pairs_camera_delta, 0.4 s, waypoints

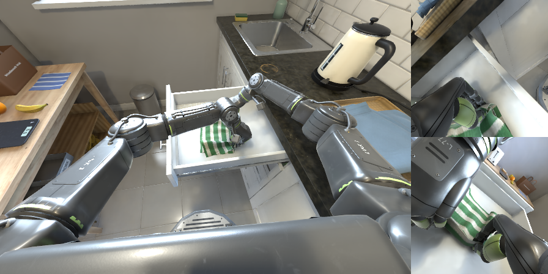R 114 -83 733, 0 56 83, -99 11 -8, 0, tips 15 36 124, 21 50 125, 6 51 125, -13 48 122, -28 50 109. L 137 34 652, -18 58 80, -98 1 -22, 1, tips 13 -32 123, 21 -47 125, 4 -49 126, -13 -49 122, -28 -51 109. Base. Head -5 55. Camera 1339, 0 -57 -82

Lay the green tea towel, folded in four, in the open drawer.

R: position x=+3 y=-1 z=-1 grip=+35 thumb thumb_x=+0 thumb_y=-15 thumb_z=+1 index index_x=+0 index_y=+22 index_z=+0 middle middle_x=-2 middle_y=+20 middle_z=+1 ring ring_x=+0 ring_y=+22 ring_z=+0 little little_x=+0 little_y=+21 little_z=+0 | L: position x=+2 y=-1 z=+0 rotation rx=-0.1 ry=+0.0 rz=+0.0 grip=+33 thumb thumb_x=+3 thumb_y=+10 thumb_z=+1 index index_x=+0 index_y=-24 index_z=+1 middle middle_x=+0 middle_y=-21 middle_z=-1 ring ring_x=+1 ring_y=-20 ring_z=-1 little little_x=-1 little_y=-21 little_z=+0 | base forward=+0 left=+0 turn_left=+0.0
